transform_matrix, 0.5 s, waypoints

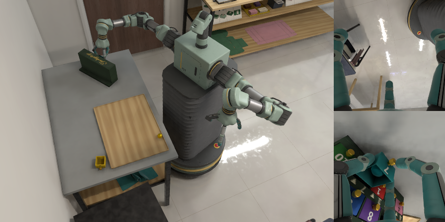R 307 -653 56, 23 5 -97, -64 76 -11, 45, tips 0 -37 147, 19 11 144, -27 17 147. L 300 426 310, 0 0 -100, 0 -100 0, 142, tips 0 82 147, 71 -41 147, -71 -41 147. Base. Camera 1040 835 1467, -42 -46 -79, -74 67 1
right matrix: -0.733 -0.642 0.225 0.307 -0.650 0.759 0.050 -0.653 -0.203 -0.110 -0.973 0.056; gripper: 0.045; thumb: 0.000 -0.037 0.147; index: 0.019 0.011 0.144; middle: -0.027 0.017 0.147
left matrix: 1.000 0.000 -0.001 0.300 0.000 -1.000 -0.002 0.426 -0.001 0.002 -1.000 0.310; gripper: 0.142; thumb: 0.000 0.082 0.147; index: 0.071 -0.041 0.147; middle: -0.071 -0.041 0.147
base: 0.000 0.000 0.000

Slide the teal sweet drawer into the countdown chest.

right matrix: -0.738 -0.645 0.198 0.317 -0.651 0.758 0.044 -0.650 -0.178 -0.096 -0.979 0.057; gripper: 0.030; thumb: 0.000 -0.030 0.145; index: 0.018 0.011 0.143; middle: -0.021 0.008 0.144
left matrix: 1.000 0.000 -0.001 0.300 0.000 -1.000 -0.003 0.426 -0.001 0.003 -1.000 0.310
